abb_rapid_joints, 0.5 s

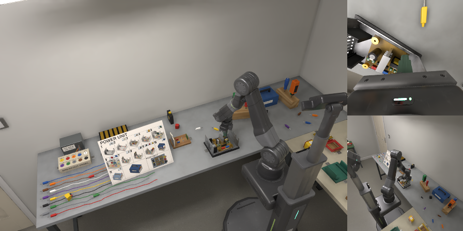R joints -24 39 107 0 33 167, 443 99 45, 0 0 -100, 61 -79 0, 0. Torso joints 503. Base. Camera -724 793 1470, 71 -20 -67, -34 -94 -8
MoveAbsJ [-24.0,39.3,107.4,-0.1,33.2,166.8], vmax, fine, tool0;
g_MoveTo 0.0;
Set_torso [502.5];
Set_base [0.0,0.0,0.0];

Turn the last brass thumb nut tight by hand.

MoveAbsJ [-24.1,38.9,107.3,-0.2,33.7,150.2], vmax, fine, tool0;
Set_base [0.0,0.2,0.0];
